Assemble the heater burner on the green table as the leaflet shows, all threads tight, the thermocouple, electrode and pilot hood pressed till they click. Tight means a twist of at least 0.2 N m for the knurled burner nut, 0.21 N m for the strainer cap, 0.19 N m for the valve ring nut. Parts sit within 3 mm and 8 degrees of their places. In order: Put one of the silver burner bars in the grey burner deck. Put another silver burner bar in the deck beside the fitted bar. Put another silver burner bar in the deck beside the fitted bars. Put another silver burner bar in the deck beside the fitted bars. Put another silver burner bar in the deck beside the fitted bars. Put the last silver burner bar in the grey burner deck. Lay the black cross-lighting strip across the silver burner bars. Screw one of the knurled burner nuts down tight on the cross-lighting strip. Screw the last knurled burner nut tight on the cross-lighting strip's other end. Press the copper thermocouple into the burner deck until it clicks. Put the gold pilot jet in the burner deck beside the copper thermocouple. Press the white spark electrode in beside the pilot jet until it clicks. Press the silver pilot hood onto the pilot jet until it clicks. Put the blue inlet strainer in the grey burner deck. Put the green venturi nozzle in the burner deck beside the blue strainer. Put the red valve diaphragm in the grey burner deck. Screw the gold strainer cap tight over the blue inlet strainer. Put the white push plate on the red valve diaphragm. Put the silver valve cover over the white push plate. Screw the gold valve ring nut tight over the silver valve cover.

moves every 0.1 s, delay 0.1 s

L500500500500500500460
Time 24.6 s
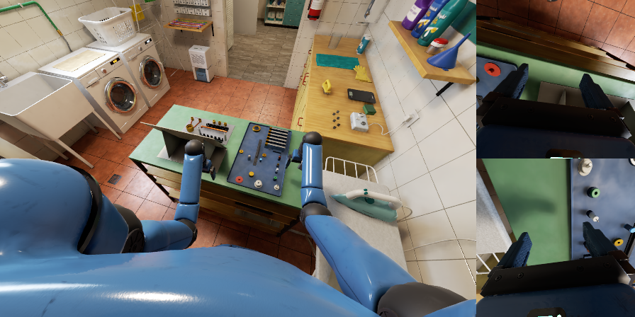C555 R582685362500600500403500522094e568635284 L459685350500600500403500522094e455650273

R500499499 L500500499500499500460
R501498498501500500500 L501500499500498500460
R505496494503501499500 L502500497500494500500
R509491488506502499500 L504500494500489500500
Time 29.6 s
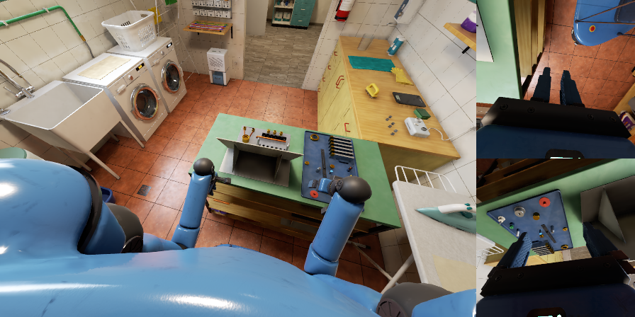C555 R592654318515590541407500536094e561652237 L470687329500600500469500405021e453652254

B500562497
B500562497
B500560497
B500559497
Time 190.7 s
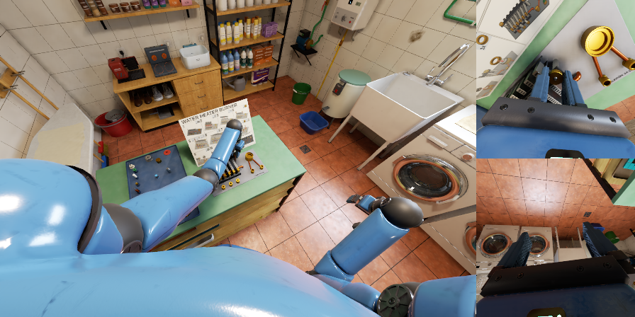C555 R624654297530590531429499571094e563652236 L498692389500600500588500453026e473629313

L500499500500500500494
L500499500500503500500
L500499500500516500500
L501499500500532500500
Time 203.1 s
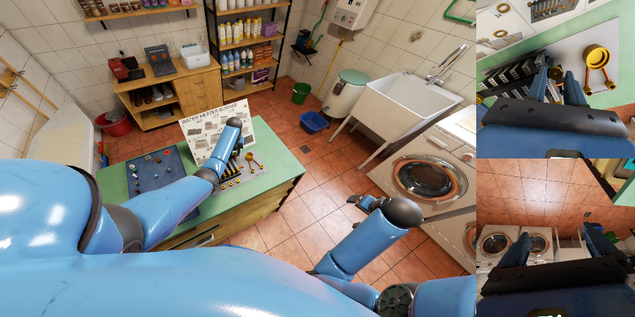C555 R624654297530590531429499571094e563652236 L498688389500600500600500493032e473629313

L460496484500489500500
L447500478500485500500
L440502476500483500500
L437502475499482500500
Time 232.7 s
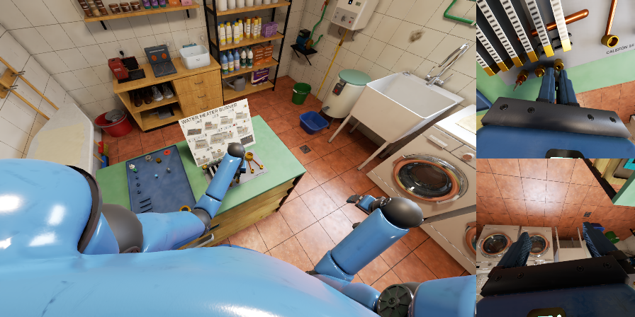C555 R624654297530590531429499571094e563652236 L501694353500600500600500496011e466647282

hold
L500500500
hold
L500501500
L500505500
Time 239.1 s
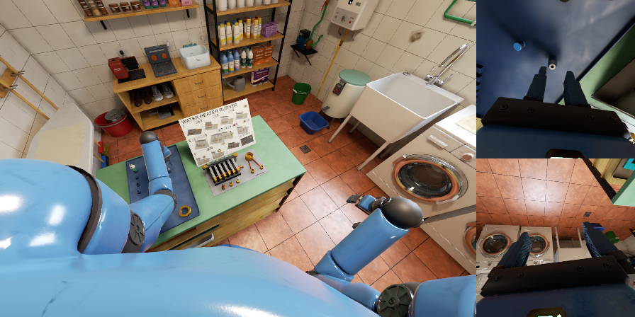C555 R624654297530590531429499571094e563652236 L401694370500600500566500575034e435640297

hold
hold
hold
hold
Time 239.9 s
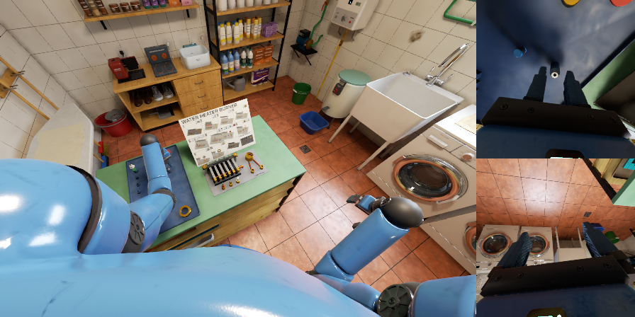C555 R624654297530590531429499571094e563652236 L399699370500600500565500576034e434639298

L500518500501500500500
L500509500
hold
hold
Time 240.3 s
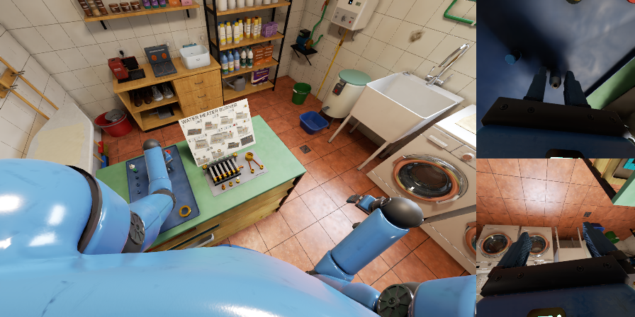C555 R624654297530590531429500571094e563652236 L399706369500600500565500576034e434639297

L500500500
hold
L500500500500500500466
hold
hold
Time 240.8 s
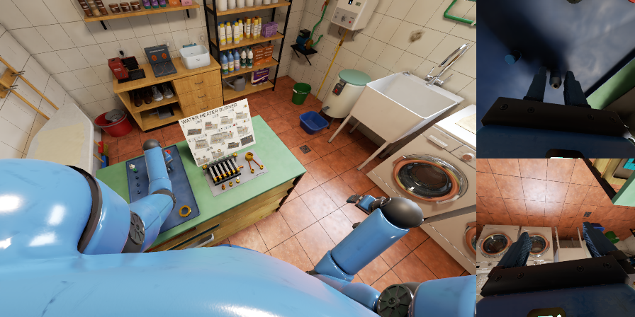C555 R624654297530590531429499571094e563652236 L399706369500600500565500576034e434639297

hold
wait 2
L500499500
hold
L500497500
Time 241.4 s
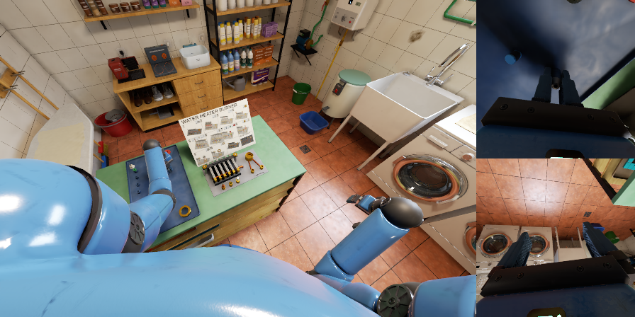C555 R624654297530590531429499571094e563652236 L399706369500600500565500576019e434639297

L500490500
L503481499500501500500
L512468497500503500500
L523460494500506500500
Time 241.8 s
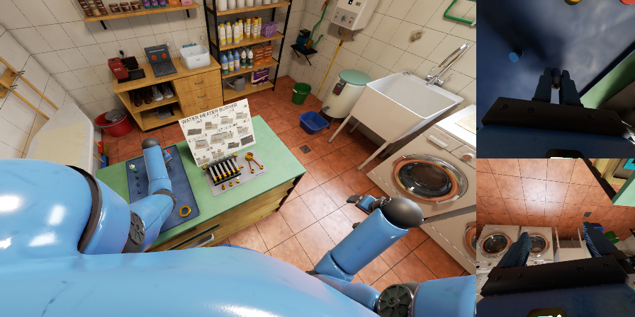C555 R624654297530590531429500571094e563652236 L400702369500600501565500576019e434640297

L539468490499510500500
L552481488499513499500
L558492486499515499500
L560498486499516499500
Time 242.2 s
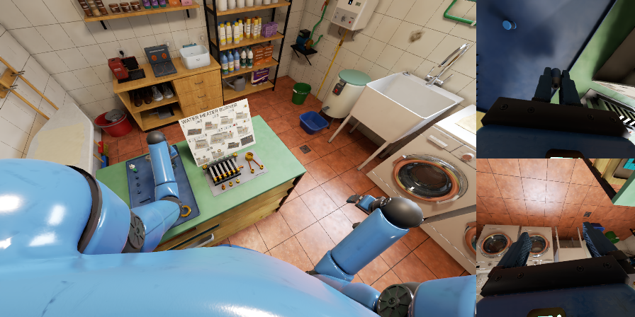C555 R624654297530590531430500571094e563652236 L415688366500600501575500566019e441644291

L561501485500516500500
L561501485500516500500
L561500485500515499500
L561500486499515499500
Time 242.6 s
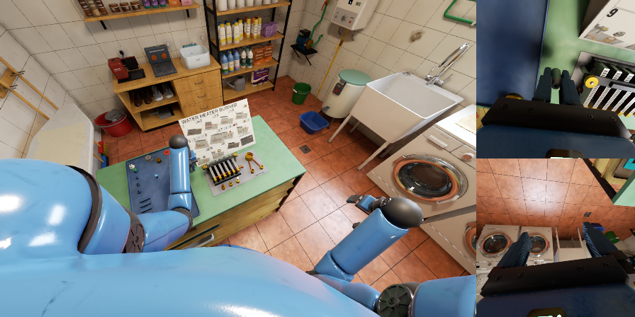C555 R624654297530590531430500571094e563652236 L442688359499600500589501546019e451648282

L562501486499516499500
L561501485500516499500
L560500485500516499500
L557501487500515499500
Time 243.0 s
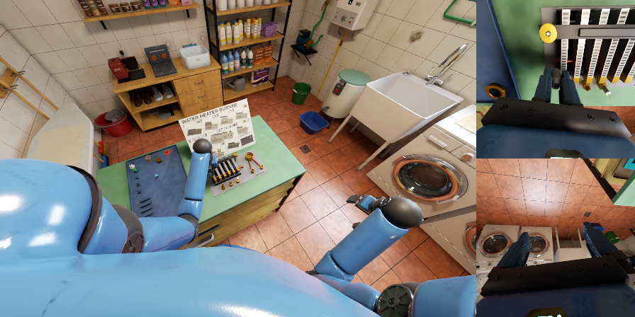C555 R624654297530590531430500571094e563652236 L468688353500600500597500524019e457649277

L549506489500512499500
L538511491500510500500
L523512494499506500500
L511511497500503499500
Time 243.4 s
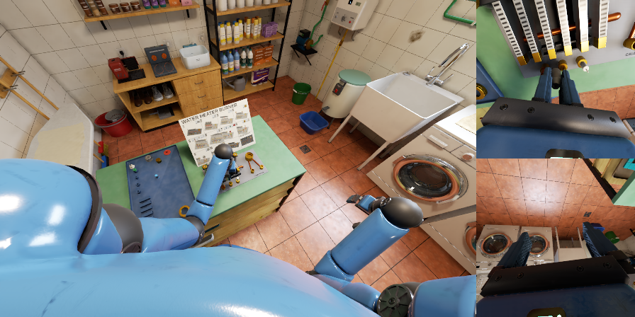C555 R624654297530590531429500571094e563652236 L489690348499600500600501505019e461649276

L504506499500501499500
hold
hold
hold
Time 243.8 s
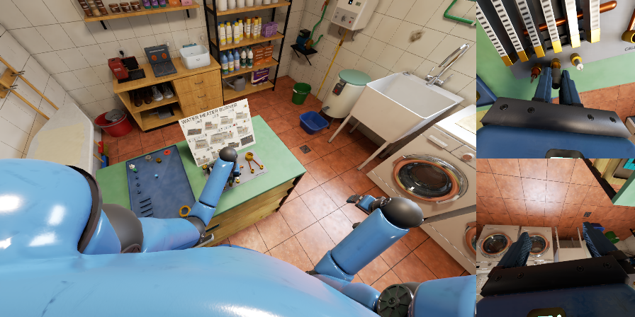C555 R624654297530590531429500571094e563652236 L493693348500600500600500502019e462649275

L500503501
L501507501
L501508500
L500508500
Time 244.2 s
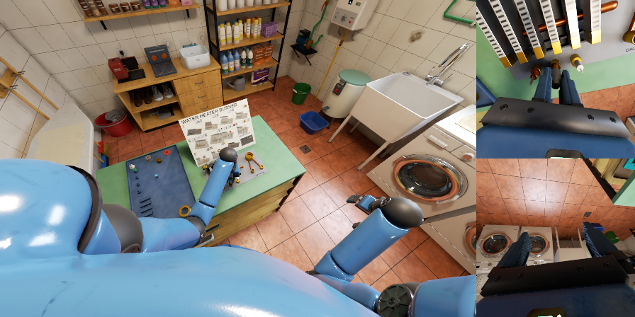C555 R624654297530590531429499571094e563652236 L493695348500600500600500502019e462649275

L499506500
L500503500
hold
L500500500
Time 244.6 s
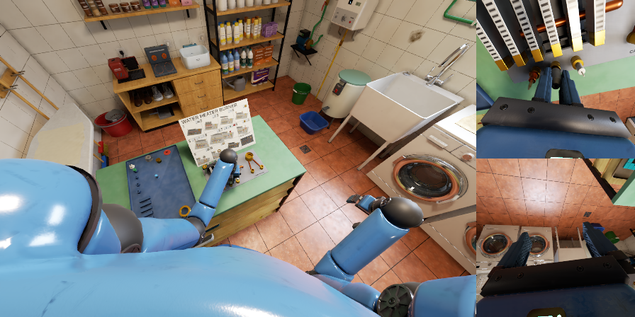C555 R624654297530590531429499571094e563652236 L493697348500600500600500502019e462649275

hold
hold
hold
L500502500
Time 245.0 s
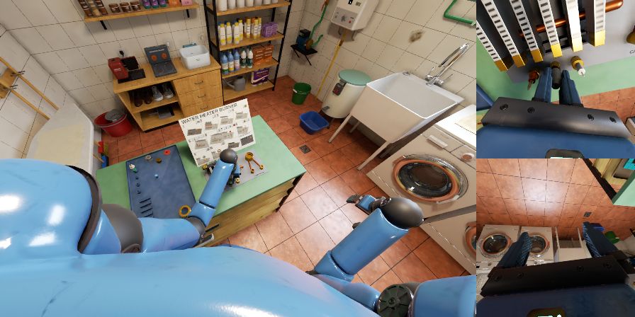C555 R624654297530590531429499571094e563652236 L493697348500600500600500502019e462649275

L500504500
L500505499
L500506499
L500506500
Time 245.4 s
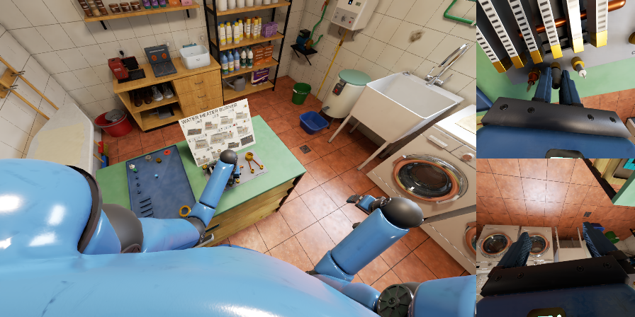C555 R624654297530590531429499571094e563652236 L493699348500600500600500502019e462650275

L500507500
L500508500
L500510500
hold
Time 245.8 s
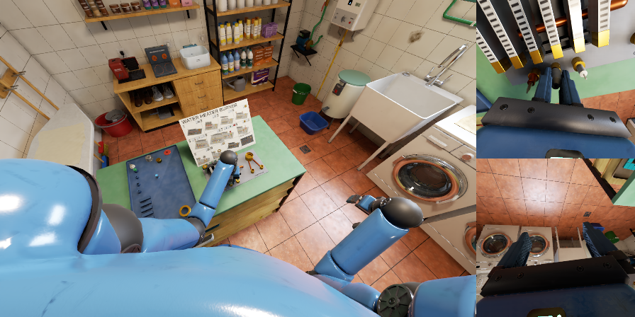C555 R624654297530590531429499571094e563652237 L493700349500600500600500502019e462650276

hold
L500506500
L500502500
L501499500
L501497500
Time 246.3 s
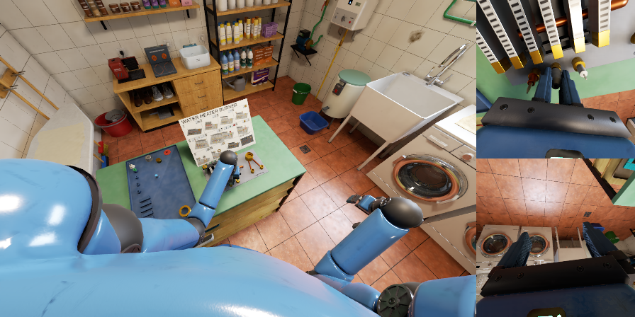C555 R624654297530590531429499571094e563652236 L493700348500600500600500502019e462650275

hold
hold
L500499499500500500500
hold
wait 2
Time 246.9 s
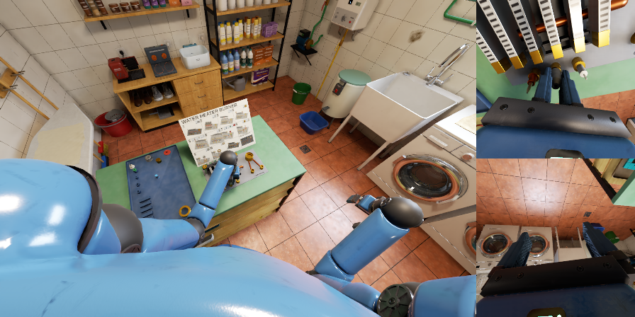C555 R624653297530590531429500571094e563652236 L493700348500600500600500502019e462650274

hold
hold
hold
hold
L500499499500500500511
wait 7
L500500500
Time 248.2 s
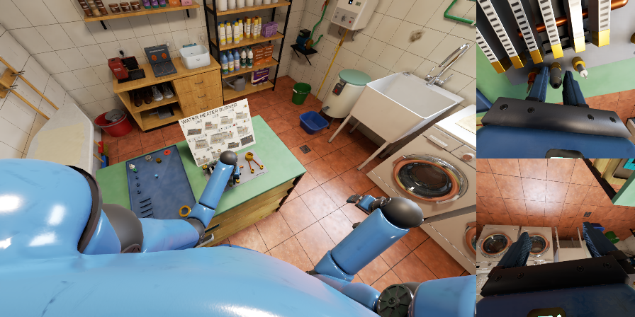C555 R624654297530590531429499571094e563652236 L493699348500600500600500502030e462650274

L500499501
L500497501
L501491501
L500485500
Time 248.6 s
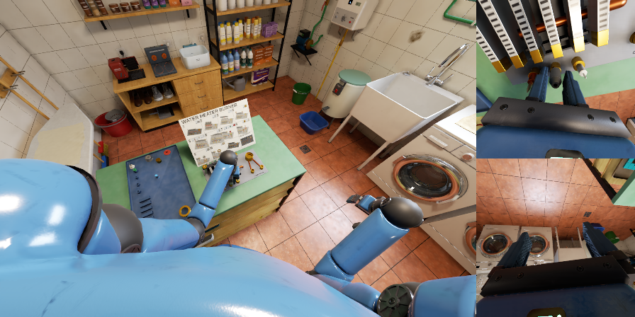C555 R624654297530590531429499571094e563652236 L493699348500600500600500502030e462650274

L500480500
L499476500
L492481501500498500500
L482492502500495500500
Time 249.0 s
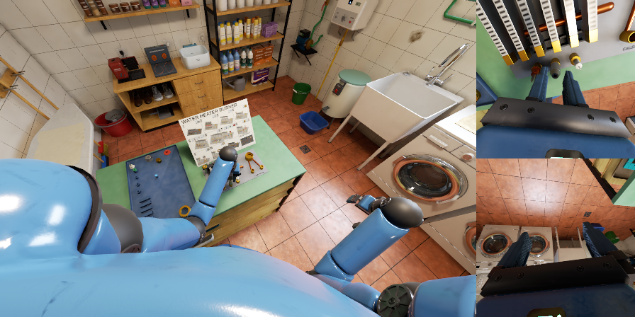C555 R624654297530590531429499571094e563652236 L493690348500600500600500502030e462649276

L467500504499491500500
L452502505499488500500
L442503506500486500500
L439504507500484500500
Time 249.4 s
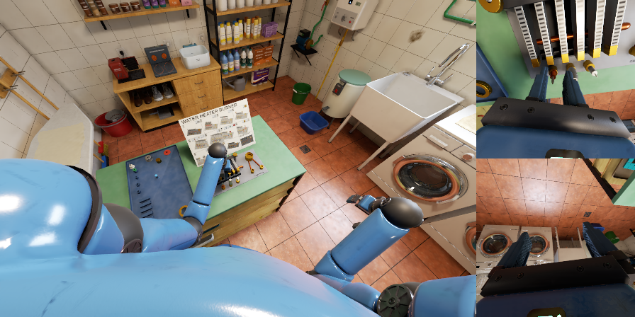C555 R624654297530590531429499571094e563652236 L482689349500600500599500512030e458650275

L438504507500483501500
L438504507500484501500
L438504507500484501500
L438504508500484501500
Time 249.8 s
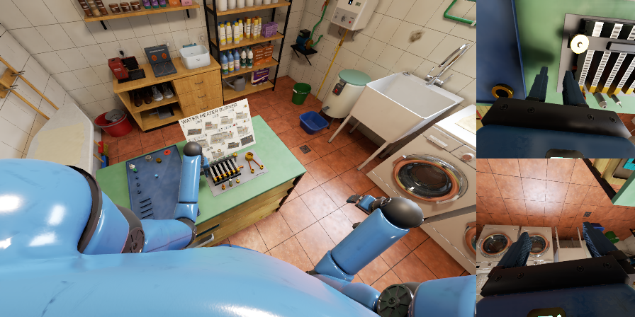C555 R624654297530590531429499571094e563652236 L452691352501600500592499538030e453650275

L437504508500484501500
L437505507500484501500
L437504507501483501500
L438504508501483501500
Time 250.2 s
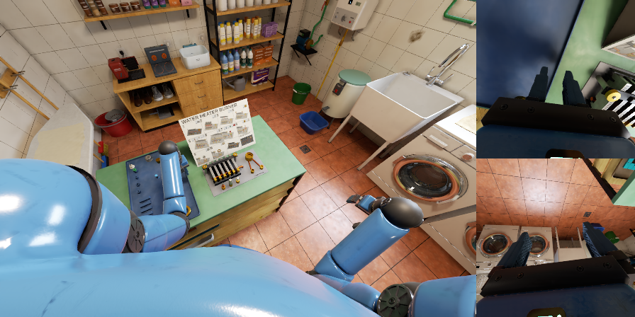C555 R624654297530590531429499571094e563652236 L424693355501600499580500560030e446648280

L439504508500484501500
L440504507500485501500
L446503507500486501500
L456502506500489501500
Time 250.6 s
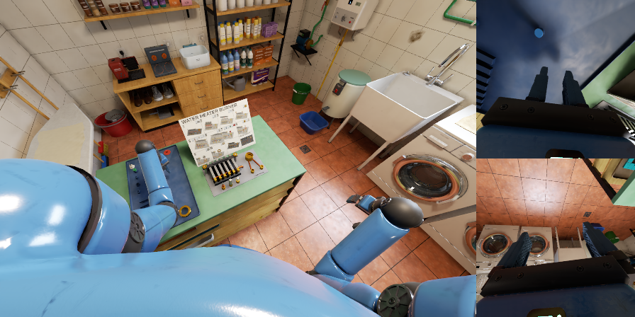C555 R624654297530590531429499571094e563652236 L401694358501600500566500576030e436644288

L471501504500493501500
L485501502501496501500
L494500501501498501500
hold
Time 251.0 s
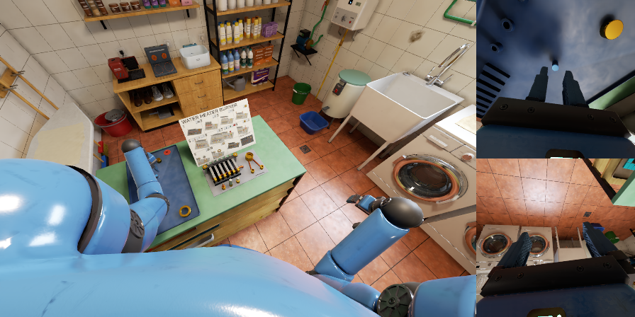C555 R624654297530590531429500571094e563652236 L384696360501600500553500584030e429640293

hold
hold
L500501500
L501506500
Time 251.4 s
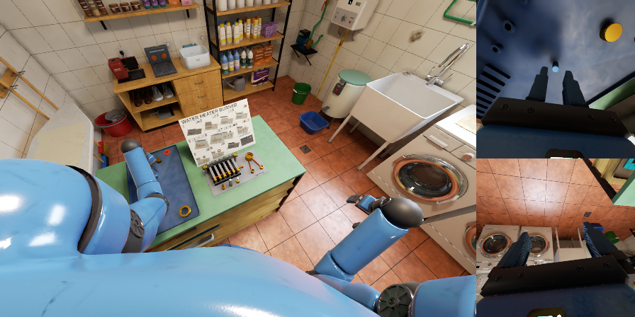C555 R624654297530590531429499571094e563652236 L383696360500600500553500585030e428640293

L501511499
L501515499
L501517500
L500513500
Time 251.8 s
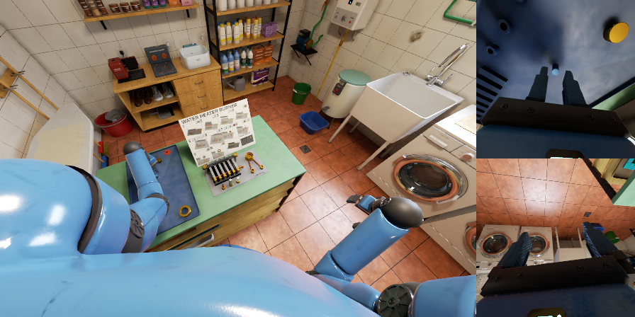C555 R624654297530590531429499571094e563652236 L384700360500600500553500585030e428640293

L500507500
hold
L500500500
hold
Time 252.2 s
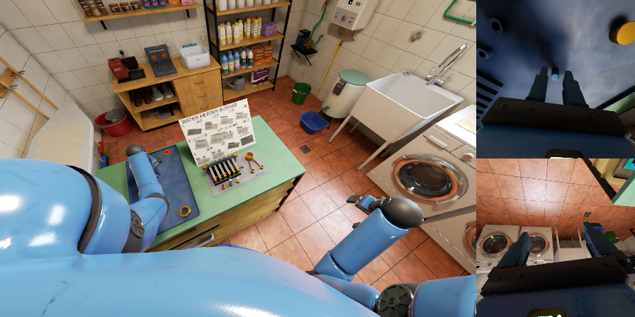C555 R624654297530590531429500571094e563652236 L384704360500600500553500585030e428640293

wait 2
L500500500499500500471
hold
L500499500500500500500
hold
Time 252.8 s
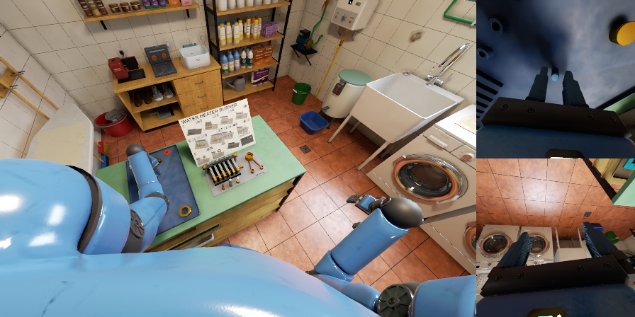C555 R624654297530590531429499571094e563652236 L384704360500600500553500585030e428640294

hold
hold
hold
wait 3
L500497500
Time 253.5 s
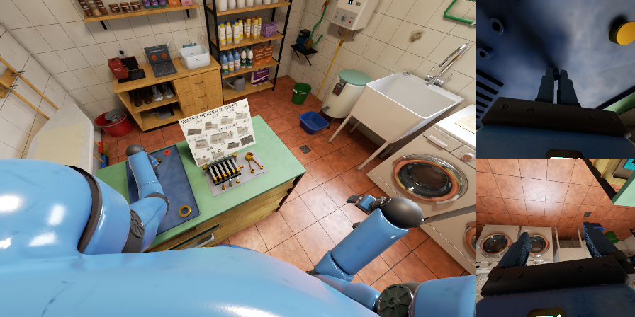C555 R624654297530590531429499571094e563652236 L384704360500600500553500585013e428640294

L501490500
L503482500
L512467501500503500500
L524455501500506500500
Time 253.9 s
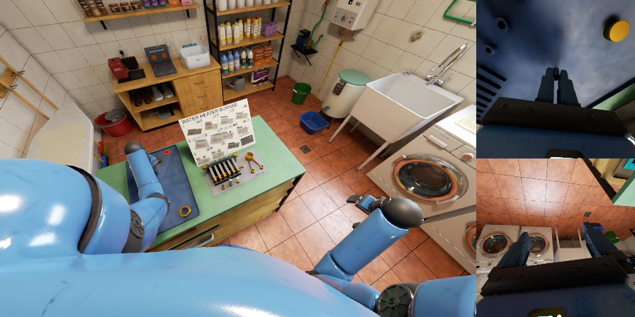C555 R624654297530590531429500571094e563652236 L385698360500600500553500585013e429640293

L541458502500510500500
L555468503499513499500
L562483503499514499500
L564494504499515499500
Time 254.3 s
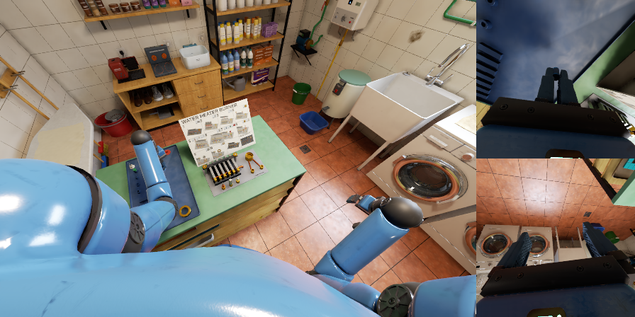C555 R624654297530590531430500571094e563652236 L404681361499600501566500575013e436643291

L564500504499515499500
L565501504500515499500
L565500504500515499500
L565500504500515500500
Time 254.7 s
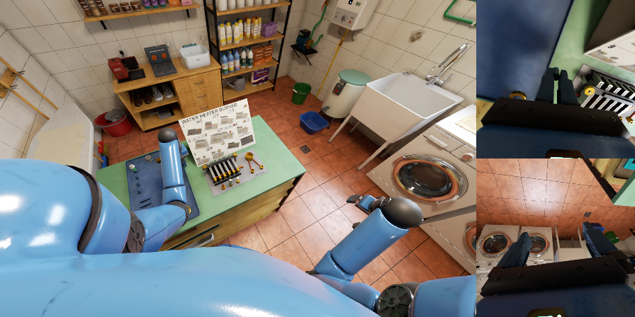C555 R624654297530590531430500571094e563652236 L432681363500600500581500558013e446646288

L565500504500515500500
L565501504500515499500
L565501504500516499500
L565500504500516499500
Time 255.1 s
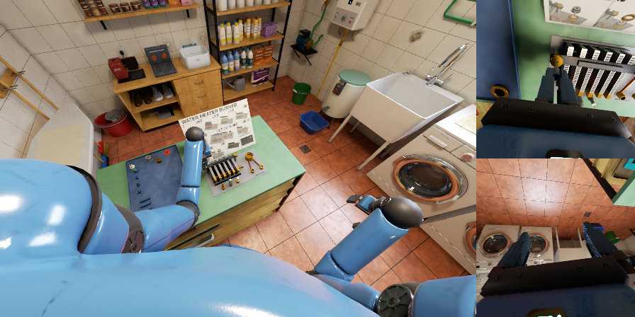C555 R624654297530590531430500571094e563652236 L460681365499600500592501538013e455646288

L565500504500515499500
L565502504500515499500
L565506505500515499500
L564512504500515499500
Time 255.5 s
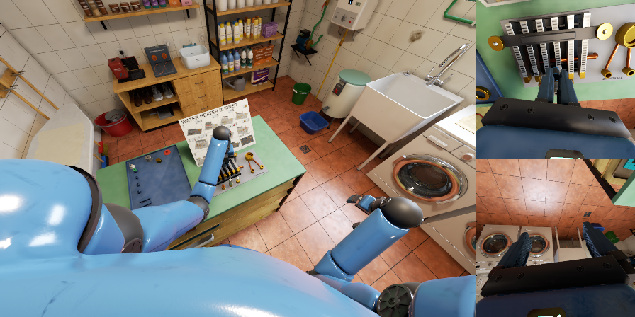C555 R624654297530590531430500571094e563652236 L489682367500600500599501516013e464644292

L564518504500515500500
L561522504500514500500
L551521503501512499500
L540517502501509499500
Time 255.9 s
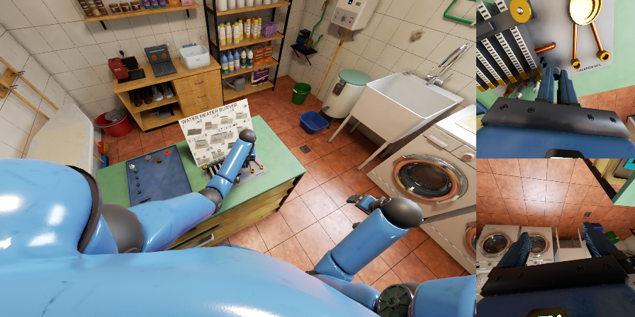C555 R624654297530590531430500571094e563652236 L515690369499600499600501494013e476638298

L524511501501506499500
L512506501500503499500
hold
hold
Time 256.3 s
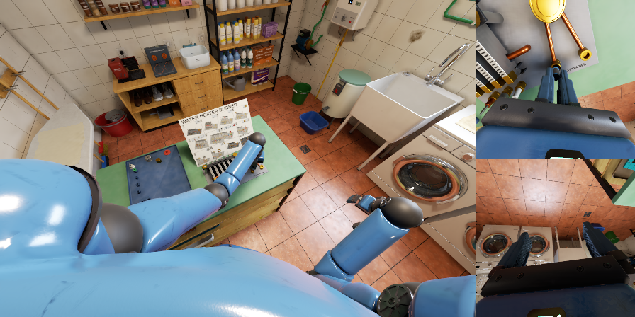C555 R624654297530590531429499571094e563652236 L525694369500600500599500487013e482634301

hold
hold
L500505499
L500510499
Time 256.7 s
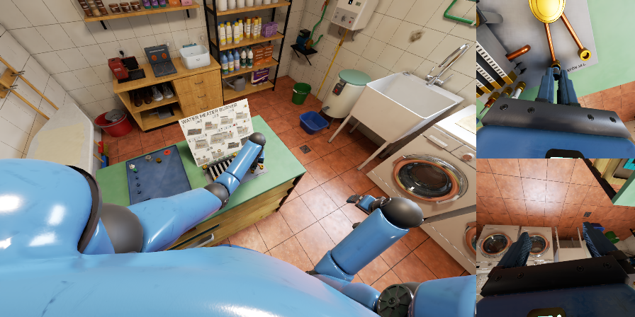C555 R624654297530590531429499571094e563652236 L525694369500600500599500487013e482634302

L500509499
L500505500
hold
L500503500
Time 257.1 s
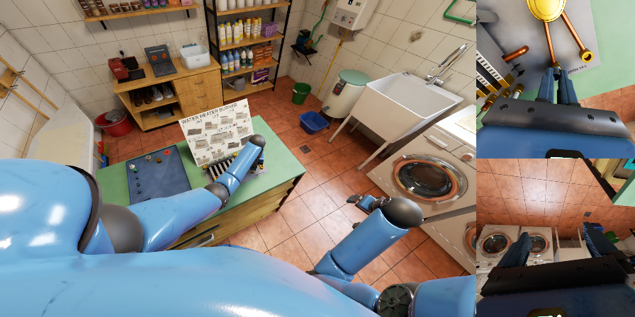C555 R624654297530590531429499571094e563652236 L525697369500600500599500487013e483634302

hold
hold
L500501500
L500503500
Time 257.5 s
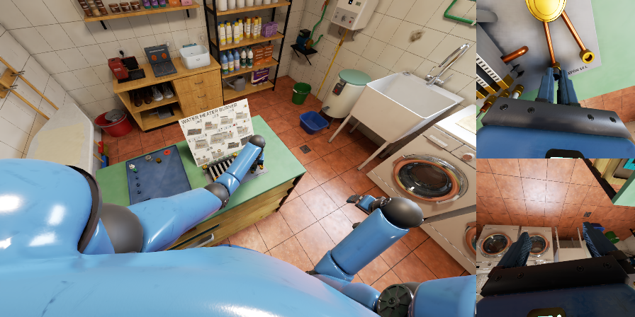C555 R624654297530590531429499571094e563652236 L525698369500600499599500487013e482634301

L500505500
L500506500
L500506500
L500504500
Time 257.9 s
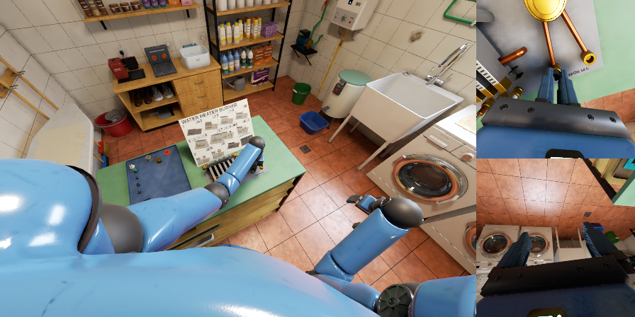C555 R624654297530590531429499571094e563652236 L525701369500600500599500487013e483634302

hold
hold
L500500500500500500519
hold
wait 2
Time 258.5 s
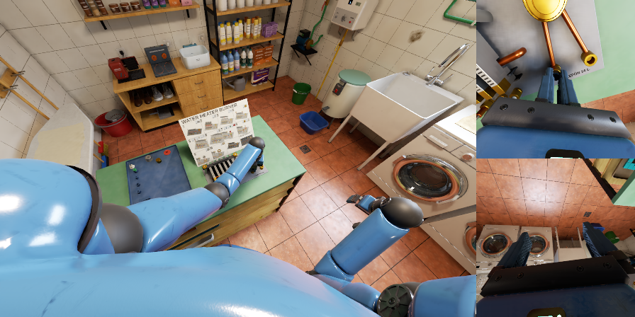C555 R624654297530590531429499571094e563652236 L525701369500600500599500487013e483634302

hold
hold
L500498500
L499491500
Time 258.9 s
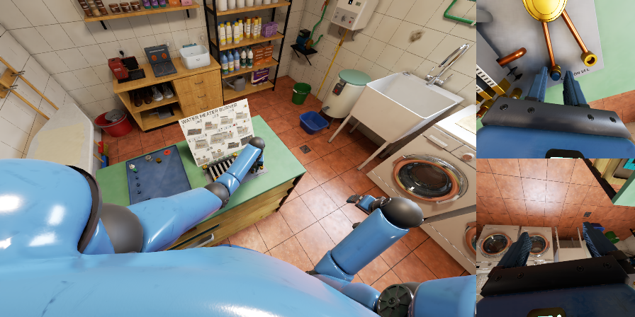C555 R624654297530590531429499571094e563652236 L525701369500600500599500487032e483634302

L497481500
L487465500500498500500
L474452500500495500500
L457447501500491500500
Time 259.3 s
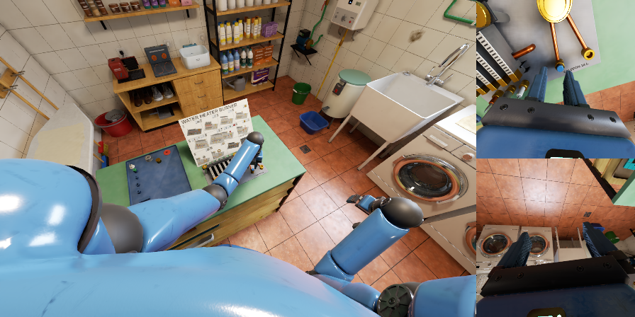C555 R624654297530590531429499571094e563652236 L521690369500600500599500489032e481635301

L443451500500488500500
L435473500500486500500
L433497500499485501500
L432508501499485501500
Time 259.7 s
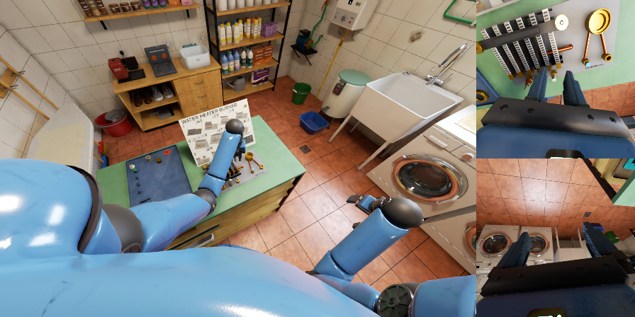C555 R624654297530590531429499571094e563652236 L496674369501600501600499507032e471640298

L432508501499486501500
L433506500499486501500
L432504500500486500500
L432503500500486500500
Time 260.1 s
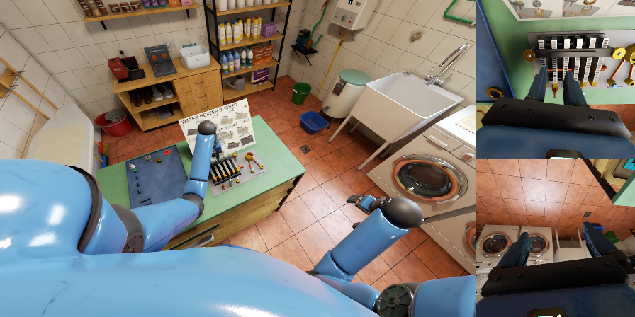C555 R624654297530590531429499571094e563652236 L467677369500600500596500529032e459643294

L433500501500485501500
L433498501500485501500
L432496501500486501500
L432493501500486501500
